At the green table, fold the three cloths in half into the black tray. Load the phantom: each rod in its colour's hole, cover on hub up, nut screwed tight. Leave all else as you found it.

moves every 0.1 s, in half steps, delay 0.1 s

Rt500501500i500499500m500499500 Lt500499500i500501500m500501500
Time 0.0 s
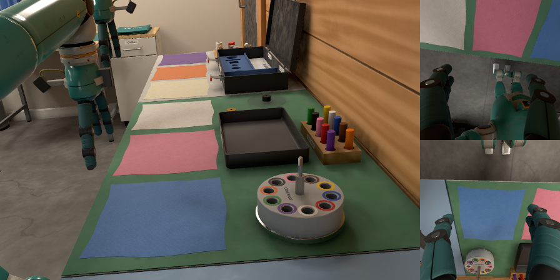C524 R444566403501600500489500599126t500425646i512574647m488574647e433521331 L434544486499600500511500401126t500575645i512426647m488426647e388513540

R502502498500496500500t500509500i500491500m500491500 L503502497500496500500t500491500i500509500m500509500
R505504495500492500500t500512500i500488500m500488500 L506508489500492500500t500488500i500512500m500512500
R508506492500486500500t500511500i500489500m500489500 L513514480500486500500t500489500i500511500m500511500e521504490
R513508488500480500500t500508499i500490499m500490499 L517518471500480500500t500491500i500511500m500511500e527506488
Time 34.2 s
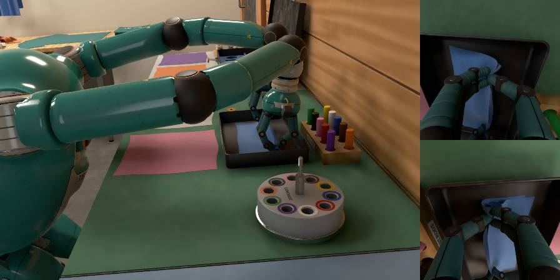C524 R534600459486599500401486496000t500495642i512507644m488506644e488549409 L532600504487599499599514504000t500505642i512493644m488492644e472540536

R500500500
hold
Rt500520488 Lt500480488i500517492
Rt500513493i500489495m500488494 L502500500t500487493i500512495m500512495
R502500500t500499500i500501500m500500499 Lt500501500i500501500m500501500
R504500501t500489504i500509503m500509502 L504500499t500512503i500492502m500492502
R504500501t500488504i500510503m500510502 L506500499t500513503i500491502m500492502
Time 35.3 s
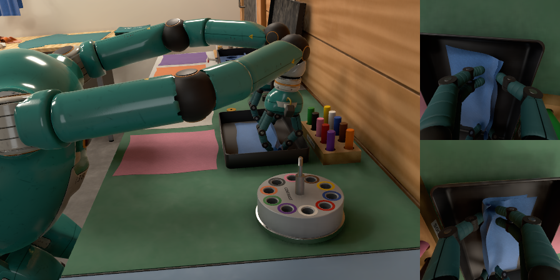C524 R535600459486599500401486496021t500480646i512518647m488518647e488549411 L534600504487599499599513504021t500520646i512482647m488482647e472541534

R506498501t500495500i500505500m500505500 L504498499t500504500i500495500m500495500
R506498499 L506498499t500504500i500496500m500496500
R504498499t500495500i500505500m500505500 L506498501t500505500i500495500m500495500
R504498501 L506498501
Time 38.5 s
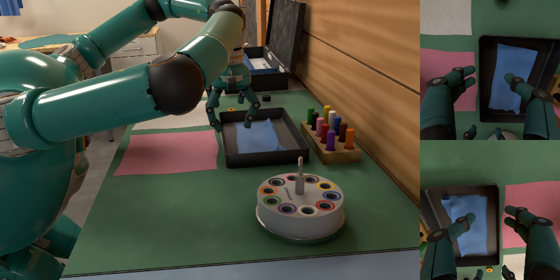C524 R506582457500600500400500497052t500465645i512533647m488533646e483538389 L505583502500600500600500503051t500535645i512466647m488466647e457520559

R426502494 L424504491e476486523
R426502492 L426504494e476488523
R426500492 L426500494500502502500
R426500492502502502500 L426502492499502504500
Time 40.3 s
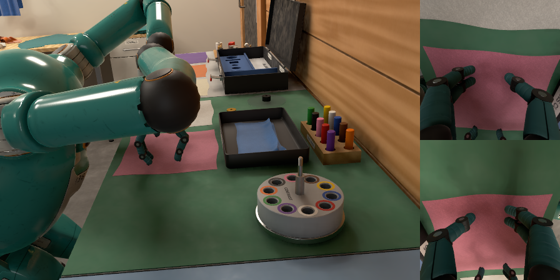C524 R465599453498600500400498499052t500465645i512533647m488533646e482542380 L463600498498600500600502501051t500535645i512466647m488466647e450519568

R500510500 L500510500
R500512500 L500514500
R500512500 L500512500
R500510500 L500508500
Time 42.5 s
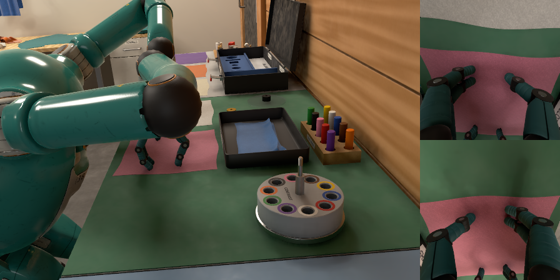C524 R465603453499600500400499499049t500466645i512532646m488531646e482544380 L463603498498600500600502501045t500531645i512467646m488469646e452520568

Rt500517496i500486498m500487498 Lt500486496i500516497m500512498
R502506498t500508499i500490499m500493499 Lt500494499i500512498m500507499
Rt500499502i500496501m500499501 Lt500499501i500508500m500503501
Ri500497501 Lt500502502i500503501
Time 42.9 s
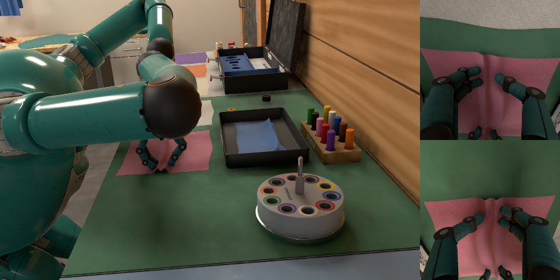C524 R465603453498600500400498499023t500482642i512524645m488520645e482544380 L463604498498600500600502501018t500516641i512479644m488482644e452520568

Rm500501501 L502504500t500503502i500502501m500499501
Rt500497501 Lt500502502m500499501
Lt500502501i500501501m500498501
Rt500497501i500498500 Lt500503501i500500501
Rt500497501m500501500 Lt500504501i500500501m500497501
Rt500494502i500501501m500503501 Lt500506501i500497501m500494501
Rt500492502i500503501m500506501 L504504501t500509501i500494501m500491501
Rt500491502i500504501m500506501 Lt500510501i500493501m500491501
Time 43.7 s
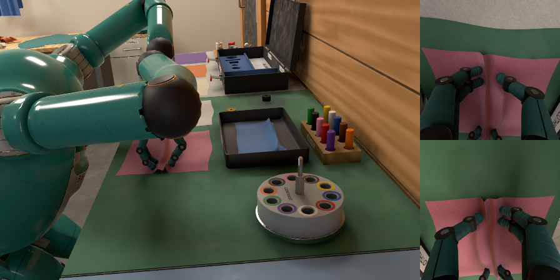C524 R465603453498600500400498499027t500480644i512524646m488523646e482544380 L463603498498600500600502501023t500520644i512479645m488480645e452520568

Rt500490501 Lt500509501i500492501m500491501
Rt500490501i500504500m500504500 Lt500508502i500492502m500492502
R500504500t500490501i500505500 Lt500507502i500492502m500493502
Rt500491502i500505501 L498506500m500493502
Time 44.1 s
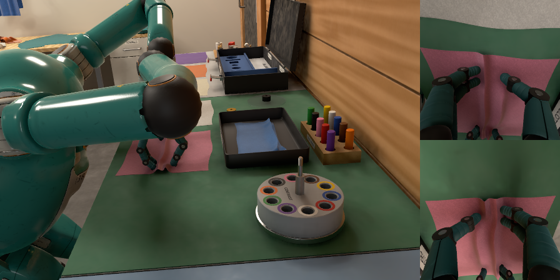C524 R465603453498600500400498499036t500474644i512526646m488527646e482544380 L464603498498600500600502501035t500527645i512475646m488475646e452520568

R502506498t500500501i500498500m500498500 Lt500500501i500499500m500500501
Rt500509499i500492499m500492499 L500506500t500494499i500504499m500504499
Rt500516496i500485497m500486497 L500506500t500489497i500508498m500508498
Rt500519494i500484496m500485496 Lt500488497i500509498m500508498
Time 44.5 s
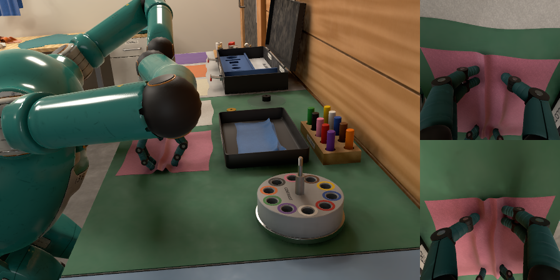C524 R465603453499600500400499499033t500475645i512526646m488524646e482544380 L464603498499600500600501501035t500527645i512475646m488475646e452520568

R500504500t500517494i500484496m500487496 Lt500484495i500511497m500513497
Rt500507499i500491499m500493499 Lt500488496i500510498m500512497
R500502500t500499502i500498501m500499501 Lt500495499i500505500m500509499
R500504500t500495504i500501502m500501502 L500502500t500501502m500502501
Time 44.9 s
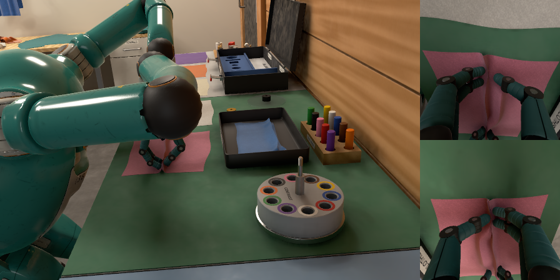C524 R465603453498600500400498499002t500493639i512511643m488511642e482544380 L463604498498600500600502501010t500513641i512485643m488485644e452521568

R500506500i500502502m500502502 L500504500t500504503i500499502m500499502
Rt500495503i500503502m500503502 Lt500504503i500498502m500498502
L500506500m500497502
Rt500494503i500504502m500504502 Lt500504502i500497502
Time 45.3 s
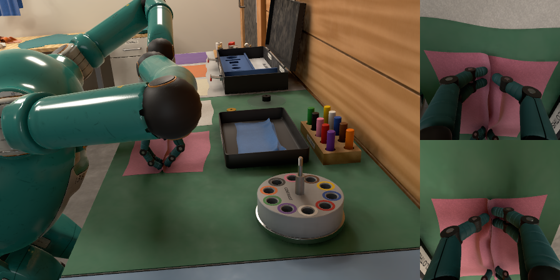C524 R465603453499600500400499499004t500490642i512511644m488511644e482544380 L463604498498600500600502501007t500512642i512488644m488488644e452521568

R500506500i500505502 Lt500505502m500496502
Rt500491504i500507503m500507503 L500506500t500507503i500494502m500494502
Rt500488504i500510503m500510503 Lt500510503i500491502m500491502
Rt500487504i500511503m500511503 L502504500t500511503i500490502m500490502
R500506500t500485504i500512503m500512503 Lt500512503i500489502m500489502
Rt500485503i500512502m500512502 Lt500512503i500490502m500491502
R502506498t500484503i500511502m500511502 Lt500511503i500491502m500491502
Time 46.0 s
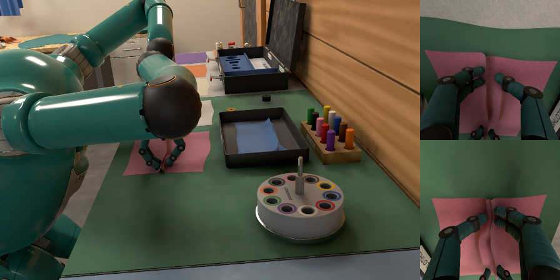C524 R465603453499600500400499499013t500486643i512516645m488516645e482544380 L463603498498600500600502501017t500517643i512482645m488482645e452521568

R502506498t500485503i500511502m500510502 Lt500511503i500492502m500492502
Rt500493502i500505501m500504501 Lt500502501i500499501m500499501
Rt500505500i500495500m500494499 Lt500493498i500506499m500506499
R500506500t500516495i500486496m500486496 L500506500t500485495i500512497m500513497
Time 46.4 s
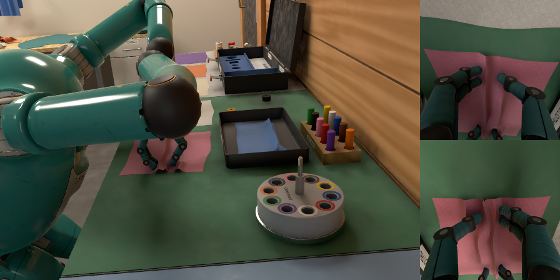C524 R465603453499600500400499499028t500478644i512523646m488523646e482544380 L463603498499600500600501501025t500521644i512478646m488478646e452520568

Rt500526489i500478493m500478492 Lt500481492i500516495m500516495
Rt500526487i500477491m500479492 Lt500480491i500518494m500519493
Rt500514493i500486495m500487495 Lt500510505i500495503m500495503
Rt500507498i500493498m500492498 Lt500516507i500491504m500490504
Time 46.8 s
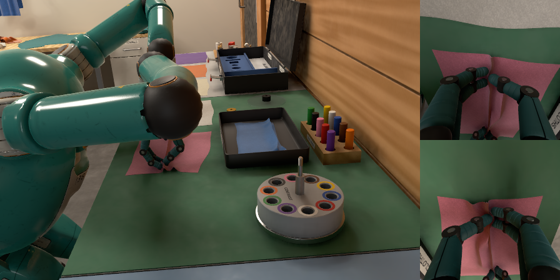C524 R465604453498600500400498499000t500496638i512508642m488508642e482544380 L463604498498600500600502501000t500505639i512490643m488490643e452521568

Ri500493498 Lt500518508i500489505m500489505
Rt500508498i500492498m500492498 Lt500510504i500489504m500489504
Rt500509496i500491497m500491497 Lt500508503i500491503m500491503
Ri500490497m500490497 Lt500508502i500491502m500491502
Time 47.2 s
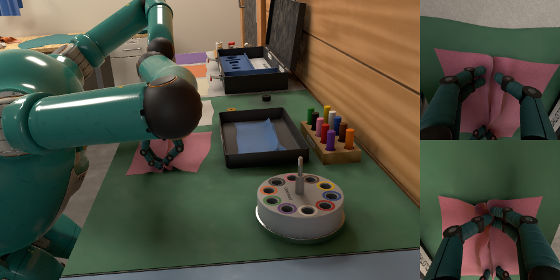C524 R465603453498600500400499499000t500496640i512508643m488508644e482544380 L464603498499600500600501501016t500517645i512484646m488484646e452520568

Rt500507498i500492498m500492498 Li500492502m500492502
Rt500503500i500496499m500496499 L498506502i500492502m500492502
Rt500501501i500498500m500498500 Lt500506502
Rt500499501i500499500m500499500
Rt500497502i500501501m500501501 L498506502t500499500i500499500m500499500
Rt500496502 L498500502t500493497i500505498m500506498
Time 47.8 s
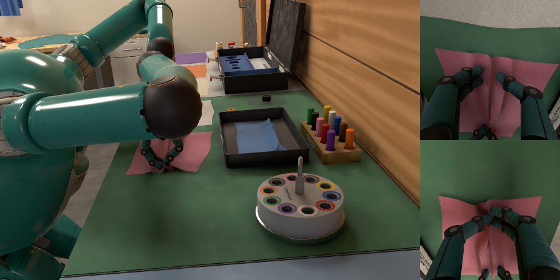C524 R465603453498600500400498499000t500494642i512508644m488508645e482544380 L463603498499600500600501501022t500520646i512480647m488480647e452520568

Ri500502501m500502501 L498496502t500487495i500510497m500510497
Rt500497502 L500492500t500487495i500511497m500511497
Rt500496502i500503502m500503501 L502492500i500507498m500507498
L504496501t500501501i500499500m500499500
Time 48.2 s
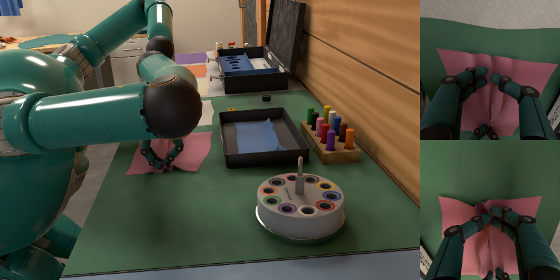C524 R465603453498600500400498499000t500493643i512508645m488508645e482544380 L463602498498600500600502501000t500508641i512490644m488490644e451520568

L506500499t500512504i500490502m500490502
Rm500502501 L508500500t500516505i500487503m500487503
L508500500t500513503i500490502m500490502
L506500499t500510501i500491501m500491501
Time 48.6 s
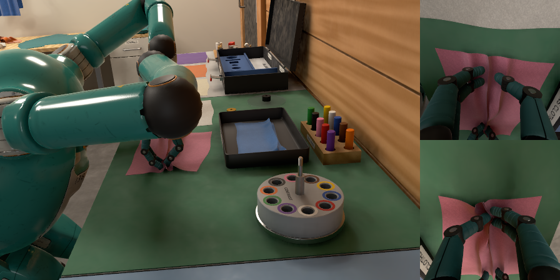C524 R465603453499600500400499499000t500492643i512508645m488509645e482544380 L465602498498600500600502501023t500521645i512480646m488480646e451520568

L506500499t500506500
L508500502t500507500i500494500m500494500
L508502502t500507500i500495500m500495500
L506502499t500507500i500494500m500494500
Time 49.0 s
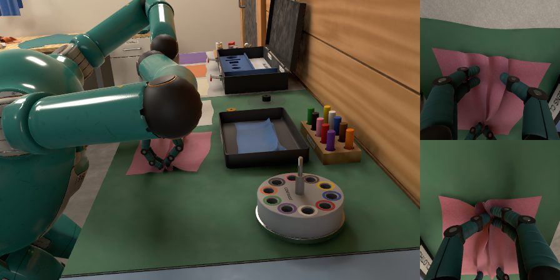C524 R465603453499600500400499499000t500492643i512508645m488509645e482544380 L466601498498600500600502501036t500527645i512474646m488474647e452520568

L506502499t500504500i500496500m500496500
L504504501
hold
L500502500
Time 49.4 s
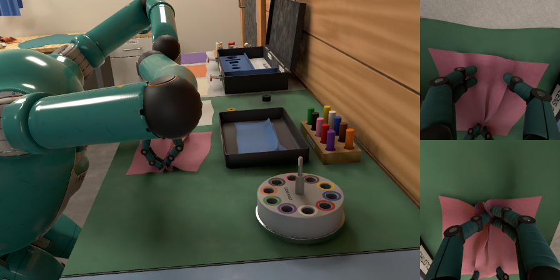C524 R465603453499600500400499499000t500492643i512508645m488509645e482544380 L467602498498600500600502501046t500532645i512469646m488469647e452521568

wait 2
L500502500
L500504500
L500506500
L500508500
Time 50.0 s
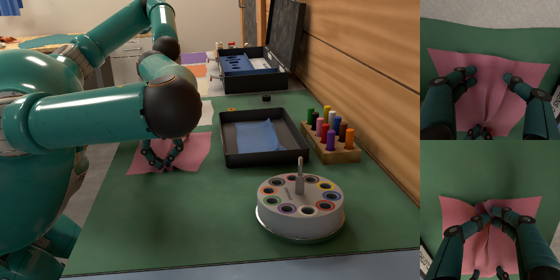C524 R465603453499600500400499499000t500492643i512508645m488509645e482544380 L467603498498600500600502501046t500532645i512469646m488469647e452521568

L500508500
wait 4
Lt500500501
hold
hold
Lt500498500i500501500m500502500
Lt500491498i500507499m500507499
L500506500t500485496i500512498m500512498
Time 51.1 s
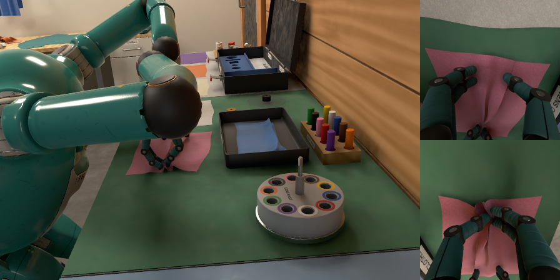C524 R465603453499600500400499499000t500492643i512508645m488509645e482544380 L467603498499600500600501501045t500532645i512469646m488470647e452521568

Lt500483495i500513497m500513497
Lt500484496i500514497m500512497
L502504500t500493499m500507499
L500504500t500499502i500504501m500502501
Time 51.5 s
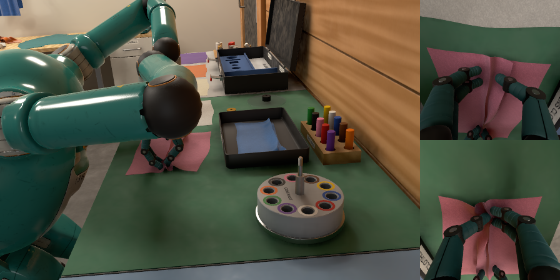C524 R465603453499600500400499499000t500492643i512508645m488509645e482544380 L467604498498600500600502501014t500514641i512482644m488483644e453522568

Lt500515505i500489503m500489503
Lt500515504i500486504m500486503
R500500500 L500502500t500515503i500484504m500484503
Lt500512502i500486503m500486502
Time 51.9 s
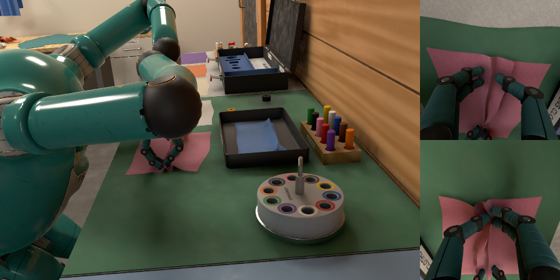C524 R465603453499600500400499499000t500492644i512508645m488509645e482544380 L467603498498600500600502501026t500521644i512479645m488478645e453521568

Lt500510502i500487502m500489502
Li500487502
Lt500506501
hold
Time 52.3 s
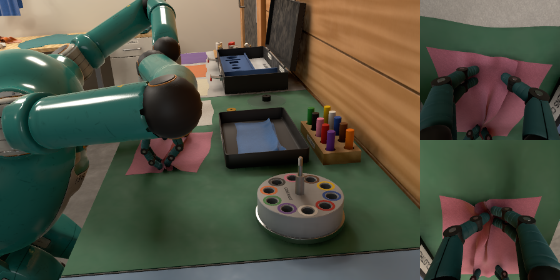C524 R465603453499600500400499499002t500491644i512509646m488510646e482544380 L467603497498600500600502501040t500529645i512472646m488471647e452521568

Lm500495501
hold
Lt500504501i500493502m500496501
hold
Lm500497501
Lt500503501i500493502
Lm500498501
L498506502i500494502
Lt500502501
Lm500499501
Li500494501
hold
Lt500501500
Li500495501m500500501
L500506502m500501500
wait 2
Lt500500501
Li500496500
Lt500499500
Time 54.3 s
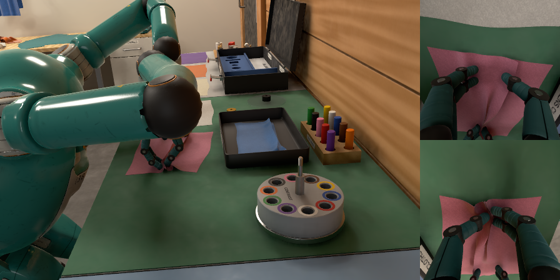C524 R465603453499600500400499499002t500491644i512509646m488510646e482544380 L467603497498600500600502501040t500529646i512472647m488472647e452521568

L498508502m500502499
Li500498500
L500506502i500499500
Li500500501
hold
L498506502i500501500
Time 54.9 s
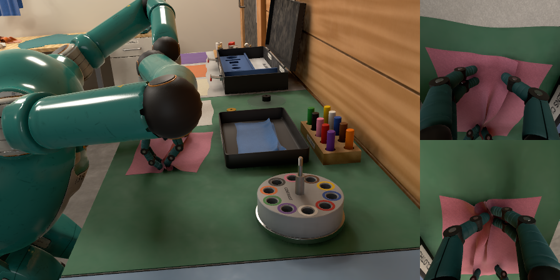C524 R465603453499600500400499499002t500491644i512509646m488510646e482544380 L467603497498600500600502501040t500529646i512471647m488473646e452521568

Lt500499499i500502500
hold
L500508502i500502500
Li500503501
R502502500 Lt500499500
L500506502
hold
Li500503500
hold
Li500503500
hold
hold
Li500504500
Lt500500501
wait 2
L502506500
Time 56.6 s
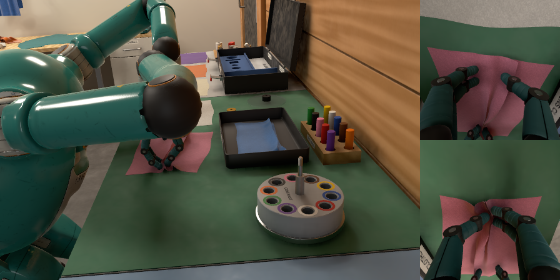C524 R465603453499600500400499499002t500491644i512509646m488510646e482544380 L467603497498600500600502501037t500527646i512472647m488473646e452521568

Lt500501501i500505500
Lt500501500
hold
hold
Lt500501500i500505499
hold
hold
Li500505499
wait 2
Lt500502501
hold
Li500503500
hold
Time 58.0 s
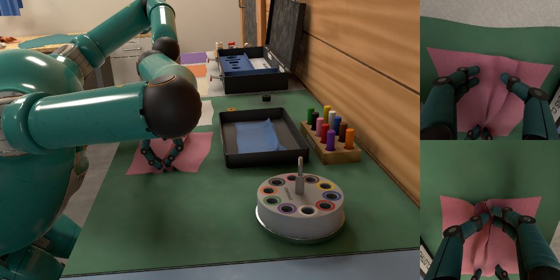C524 R465603453499600500400499499002t500491644i512509646m488510646e482544380 L467603497498600500600502501035t500527645i512476646m488473646e452521568

Lt500503501i500501500
Li500500501
Li500499500
hold
L502508502i500498500
Lt500504500
L500506502t500504501i500497501
hold
L502506500t500504501
Li500496501m500499501
Lt500505501i500495501
hold
Li500495501
Li500495501
hold
hold
Lt500505501
hold
hold
Li500495501
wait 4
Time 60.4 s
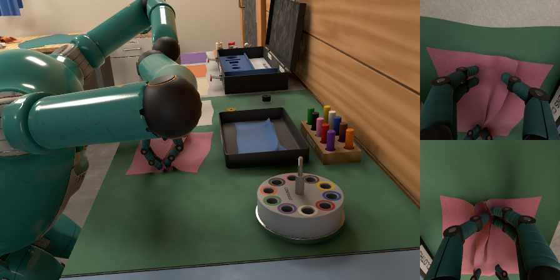C524 R465603453498600500400498499002t500491644i512509646m488510646e482544380 L467603497498600500600502501038t500529646i512472647m488473647e453522568

hold
L500506502
Lt500504501
hold
Li500496501
Lt500503501
hold
hold
Li500497501
Lt500502501
hold
hold
hold
hold
hold
hold
Li500498501
hold
Lm500499500
hold
hold
hold
hold
hold
Lt500502500
Li500498501m500500499
Lt500501500
hold
Lm500500501
Lm500500501
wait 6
Lt500500501m500501500
Li500499501
hold
hold
hold
Li500499500
hold
Lt500500499
hold
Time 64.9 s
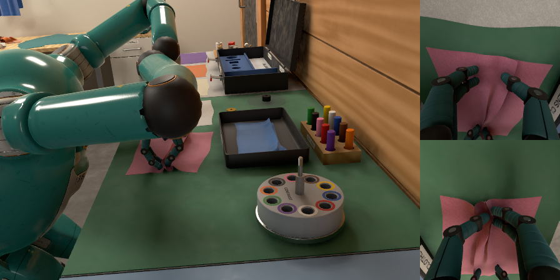C524 R465603453498600500400498499002t500491644i512509646m488510646e482544380 L467603497499600500600501501038t500528646i512472647m488473647e452521568

L500506502
Lm500499500
hold
L500506502
hold
L500508502
hold
L500506502i500500501
Lt500500501
hold
Lm500498501
Lm500499500
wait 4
Lm500501500
hold
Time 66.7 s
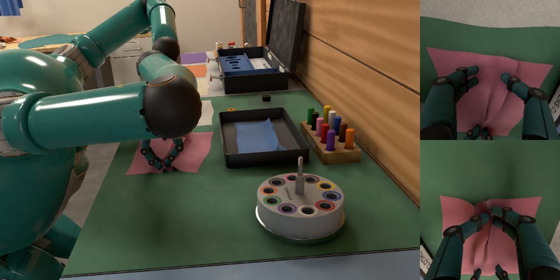C524 R465603453498600500400498499002t500491644i512509646m488510646e482544380 L467603498498600500600502501038t500528646i512473647m488473646e452521568

hold
hold
L500506502i500501500
hold
hold
Lt500500499
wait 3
L502506500m500499500
hold
Lt500500501
hold
L500508502
